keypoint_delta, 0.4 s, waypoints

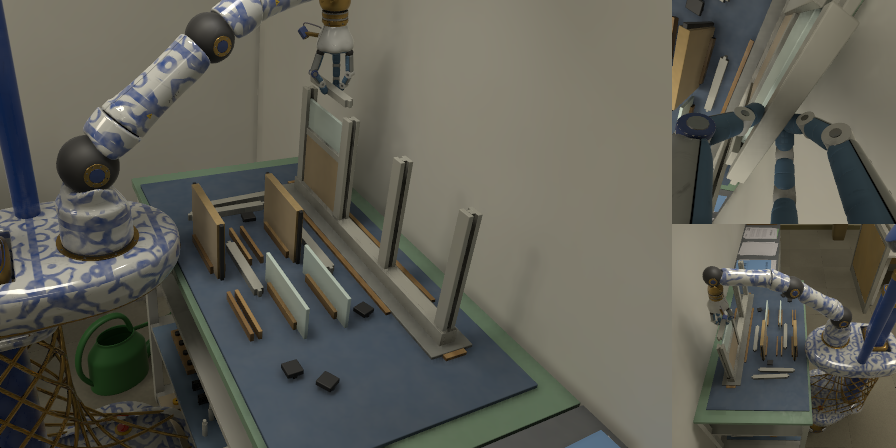R 42 469 1415, 9 99 4, 89 -10 45, 11, tips 0 -28 146, 5 4 146, -5 4 145. Base. Camera 818, 5 51 86, 100 -9 0

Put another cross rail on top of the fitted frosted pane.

R500514504482502481518500500t500532483i467480465m533480465
